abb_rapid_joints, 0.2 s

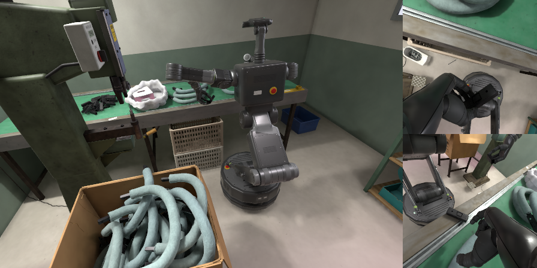R joints 83 24 -69 76 102 -99 -61, 487 -94 843, -9 -25 -97, -46 87 -18, 50, tips 15 3 124, 15 91 125, 6 44 74, -10 40 66, -22 39 59. L joints 43 113 -55 137 116 -56 72, 233 291 851, -36 -77 -53, -45 -35 82, 22, tips 15 -28 124, 20 -64 126, 4 -65 125, -12 -57 122, -28 -59 109. Torso joints 197. Base. Camera -1124 541 1494, 82 -10 -57, -17 -98 -7
T_ROB_R: MoveAbsJ [83.4,23.9,-69.1,75.5,102.0,-98.8,-60.8], vmax, fine, tool0;
T_ROB_R: g_MoveTo 49.5;
T_ROB_R: Set_thumb [15.0,2.7,124.2];
T_ROB_R: Set_index [14.8,90.6,125.4];
T_ROB_R: Set_middle [6.5,44.0,74.2];
T_ROB_R: Set_ring [-9.9,40.2,65.7];
T_ROB_R: Set_little [-21.6,39.1,59.3];
T_ROB_L: MoveAbsJ [43.2,112.5,-55.0,136.7,115.7,-55.7,71.8], vmax, fine, tool0;
T_ROB_L: g_MoveTo 21.5;
T_ROB_L: Set_thumb [15.1,-27.9,124.3];
T_ROB_L: Set_index [20.4,-64.3,126.3];
T_ROB_L: Set_middle [3.9,-64.5,125.3];
T_ROB_L: Set_ring [-12.5,-57.1,121.8];
T_ROB_L: Set_little [-27.8,-59.5,109.5];
Set_torso [196.8];
Set_base [0.0,0.0,0.0];

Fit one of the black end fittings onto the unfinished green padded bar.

T_ROB_R: MoveAbsJ [84.7,20.9,-70.6,70.4,103.0,-103.9,-77.3], vmax, fine, tool0;
T_ROB_R: g_MoveTo 49.4;
T_ROB_R: Set_thumb [15.0,2.4,124.7];
T_ROB_R: Set_index [14.9,90.3,125.2];
T_ROB_R: Set_middle [6.5,44.0,74.3];
T_ROB_R: Set_ring [-10.0,40.1,65.8];
T_ROB_R: Set_little [-21.6,39.2,59.5];
T_ROB_L: MoveAbsJ [41.1,108.6,-55.8,138.3,117.1,-53.5,77.7], vmax, fine, tool0;
T_ROB_L: g_MoveTo 6.6;
T_ROB_L: Set_thumb [17.9,-55.0,115.0];
T_ROB_L: Set_index [20.2,-45.0,119.1];
T_ROB_L: Set_middle [3.9,-56.2,121.4];
T_ROB_L: Set_ring [-12.4,-57.6,121.7];
T_ROB_L: Set_little [-27.6,-59.7,109.5];
